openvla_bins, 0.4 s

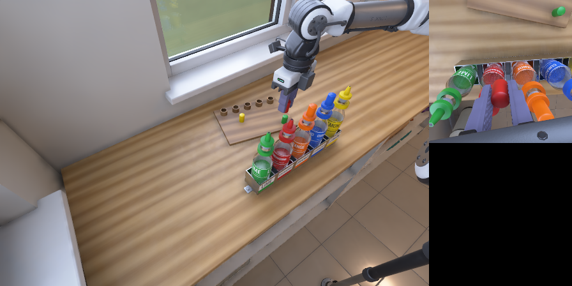R 199 -106 610, 4 65 76, 74 -53 41, 21. Base. Camera 661, -4 -65 -76

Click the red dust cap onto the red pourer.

125 136 98 128 128 128 0 128 128 128
